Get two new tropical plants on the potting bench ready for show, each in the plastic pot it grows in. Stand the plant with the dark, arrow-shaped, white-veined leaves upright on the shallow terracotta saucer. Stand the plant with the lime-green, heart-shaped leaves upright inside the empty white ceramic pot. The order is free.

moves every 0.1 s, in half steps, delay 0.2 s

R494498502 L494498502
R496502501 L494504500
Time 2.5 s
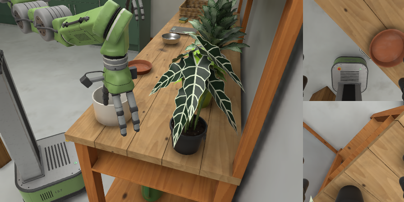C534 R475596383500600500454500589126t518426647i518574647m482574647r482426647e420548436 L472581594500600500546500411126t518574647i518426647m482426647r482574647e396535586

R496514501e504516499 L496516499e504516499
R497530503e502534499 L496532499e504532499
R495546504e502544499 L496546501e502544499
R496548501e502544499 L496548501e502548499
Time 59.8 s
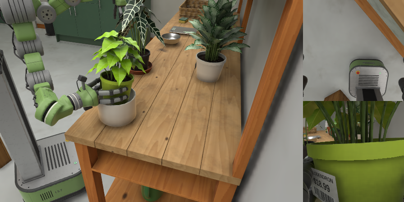C534 R459612446573496568569500427116t516441654i518574646m482571647r482449652e375623470 L446601642500600500546500411126t518574647i518426647m482426647r482574647e379560609

R496496501501500497500
hold
hold
hold
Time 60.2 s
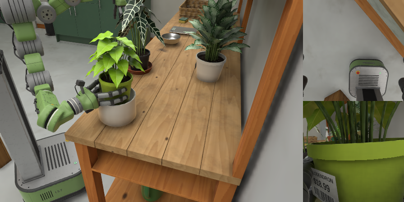C534 R459612446572490568569500427116t516441654i518574646m482571647r482449652e375623470 L446601642500600500546500411126t518574647i518426647m482426647r482574647e379560609

hold
hold
R496494501
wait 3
Rm500511496r500485497
Rm500514494
Ri500482505m500514493r500485496
Rt500518502i500477506m500514492r500485495
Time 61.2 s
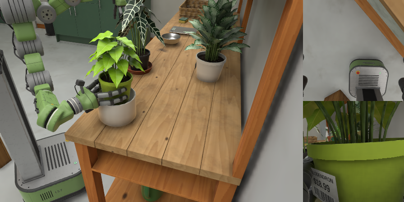C534 R459612446572490568569500427116t516443654i518575645m482576645r482443652e375623470 L446601642500600500546500411126t518574647i518426647m482426647r482574647e379560609

Ri500475507m500513491r500485494
Rt500518502m500513491r500486494
Rt500518502r500486493
Rt500519503i500474508r500486493
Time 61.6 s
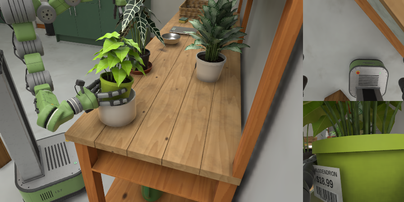C534 R459612446572490568569500427115t515447655i518578644m482593636r482424646e375623470 L446601642500600500546500411126t518574647i518426647m482426647r482574647e379560609

Rt500519502m500503498r500487492
hold
hold
R491498499
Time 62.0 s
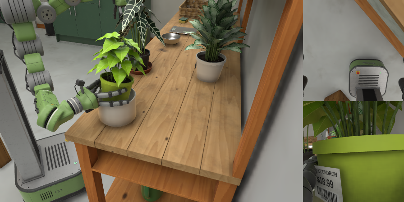C534 R459612446572490568569500427116t514447655i518579644m482600631r482409638e375623470 L446601642500600500546500411126t518574647i518426647m482426647r482574647e379560609

R486502496
R489508498
R491512499
R496512499
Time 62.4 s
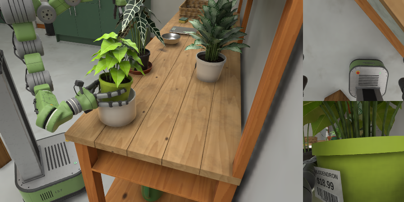C534 R458612446572490568569500427113t513448655i518578644m482601630r482406635e375623470 L446601642500600500546500411126t518574647i518426647m482426647r482574647e379560609

R496510499
R496506501
hold
hold
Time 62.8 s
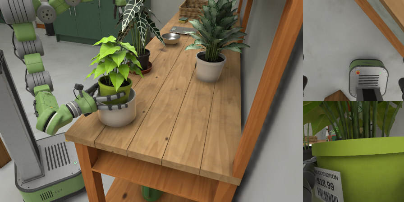C534 R458616446572490568569500427113t513449655i518578644m482601630r482406635e375624470 L446601642500600500546500411126t518574647i518426647m482426647r482574647e379560609

hold
R496502499
R496508499
R496512499
R496512499
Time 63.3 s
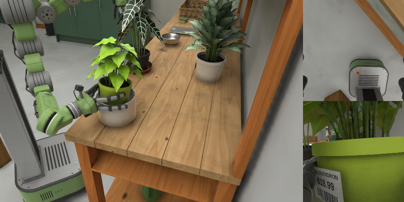C534 R458617446572490568569500427113t513449655i518578644m482601630r482406635e375624470 L446601642500600500546500411126t518574647i518426647m482426647r482574647e379560609

R494510500
R494510500
hold
hold
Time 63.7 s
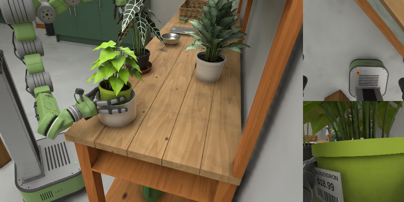C534 R457620445572490568569500427113t513449655i518578644m482601630r482406635e375624470 L446601642500600500546500411126t518574647i518426647m482426647r482574647e379560609

hold
R496496499t501513502i500477508m500502499r500493495
Rt502494498i500490504
Rt502472489i500508496m500501499r500493495
Rt504457477i500521488r500497497
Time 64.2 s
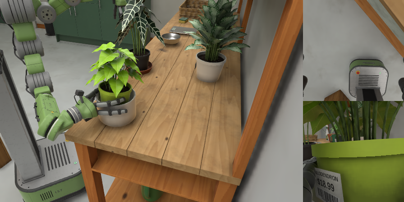C534 R457621445572490568569500427114t513448655i518578644m482602629r482403633e375624470 L446601642500600500546500411126t518574647i518426647m482426647r482574647e379560609

R496498501t503462477i500526484
R498494501500500500500t502479485i500518487
Rt502490490i500510491r500499499
Rt502493493i500507493
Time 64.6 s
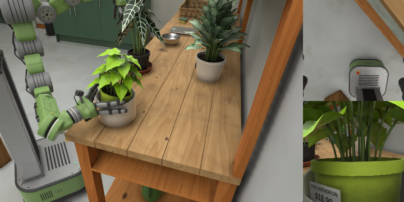C534 R457621445572490568569500427126t517405633i518596634m482599633r482399630e375624470 L446601642500600500546500411126t518574647i518426647m482426647r482574647e379560609

Rt502494493i500506494
R496498501
hold
R496504499498500501500t500494495i500504496
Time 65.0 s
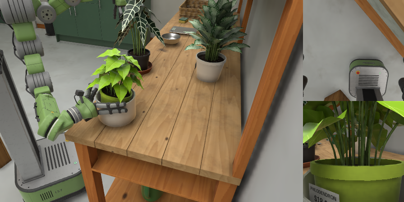C534 R457621445572489568569501427126t519401628i518602629m482598633r482398629e375624470 L446601642500600500546500411126t518574647i518426647m482426647r482574647e379560609

R497512497496500501500
R496522495495500504500t500493494
R494532496495500504500
R489534491495500504500i500505495
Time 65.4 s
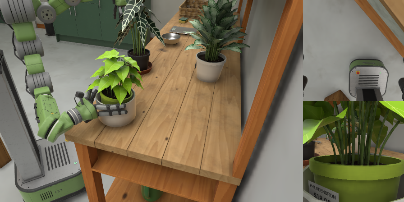C534 R457624445573492568569500427126t519400628i518601629m482598633r482398629e375624469 L445601642500600500546500411126t518574647i518426647m482426647r482574647e379560609

R480532484495502504500t499494494
R466522474496504506500t499497497i500503497
R454508463496504506500t499499499i500502499
R450498460495504504500t500499499i500501499
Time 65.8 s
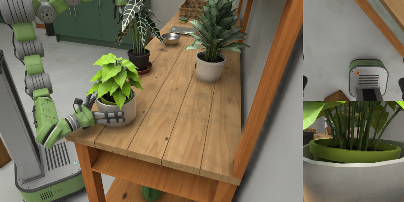C534 R453632441574496567567500426126t518400628i518601629m482598633r482398629e374625467 L445601642500600500546500411126t518574647i518426647m482426647r482574647e379560609

R451498462495504504500
R454498465497504503500
R459496467497504503500
R465496472497504503500
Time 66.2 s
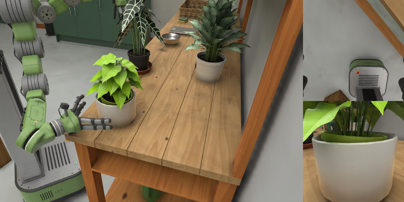C534 R443632432576500565565500424126t518399627i518601629m482598633r482398629e372623464 L445601642500600500546500411126t518574647i518426647m482426647r482574647e379560609

R469498477499502503500
R472498480499502503500
R476498481499502503500
R483498487
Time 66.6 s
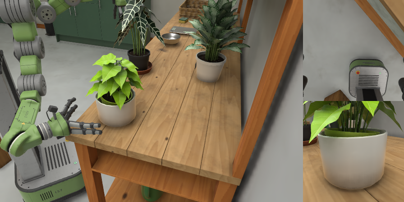C534 R436632426578503563563500422126t518399627i518601629m482598633r482398629e370622461 L445601642500600500546500411126t518574647i518426647m482426647r482574647e379560609

R490498495498500501500
hold
R499498503
hold
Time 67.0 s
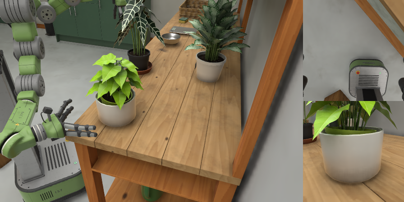C534 R434632424578504562562500422126t518399627i518601629m482598633r482398629e370621460 L445601642500600500546500411126t518574647i518426647m482426647r482574647e379560609

hold
hold
hold
hold
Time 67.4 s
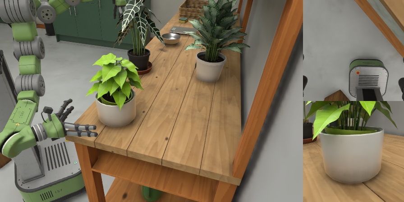C534 R435632424578504562562500422126t518399627i518601629m482598633r482398629e370621460 L445601642500600500546500411126t518574647i518426647m482426647r482574647e379560609

hold
hold
hold
hold
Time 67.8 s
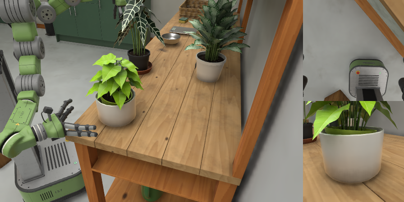C534 R435632424578504562562500422126t518399627i518601629m482598633r482398629e370621460 L445601642500600500546500411126t518574647i518426647m482426647r482574647e379560609

done
